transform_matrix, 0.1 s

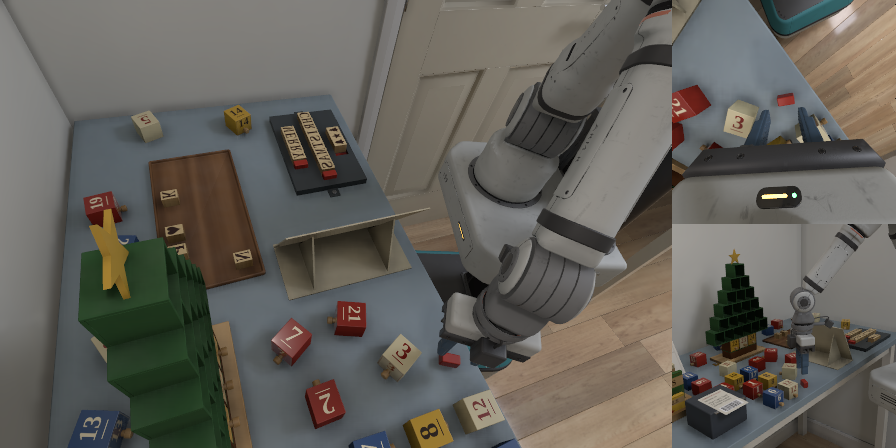R 269 389 67, 0 0 -100, -95 30 0, 40. Base. Camera 523 564 601, -11 -60 -79, -99 4 11
matrix: -0.301 -0.954 0.004 0.269 -0.954 0.301 -0.003 0.389 0.001 -0.004 -1.000 0.067; gripper: 0.040
base: 0.000 0.000 0.000

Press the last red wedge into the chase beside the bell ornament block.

matrix: -0.304 -0.953 0.003 0.269 -0.953 0.304 0.001 0.390 -0.002 -0.002 -1.000 0.065
